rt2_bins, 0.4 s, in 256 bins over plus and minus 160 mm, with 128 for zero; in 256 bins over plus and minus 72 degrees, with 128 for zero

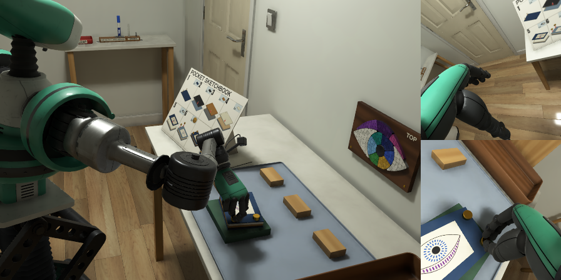R 397 -416 77, 2 1 -100, -17 -99 -1, 3, tips 14 38 123, 23 54 125, 6 58 125, -10 43 58, -22 41 52. L 383 458 386, 0 0 -100, -100 0 0, 96, tips 15 12 123, 21 -106 124, 4 -106 125, -13 -107 122, -28 -104 102. Base. Camera -329 -978 771, 66 60 -45, 69 -72 3

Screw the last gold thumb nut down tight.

0 128 128 128 129 129 48 255 128 127 128 128 129 128 128 128 128 128 128 127 128 128 127 128 128 128 128 128 128 0 128 128 128 128 128 128 128 128 128 128 128 128 128 128 128 128 128 128
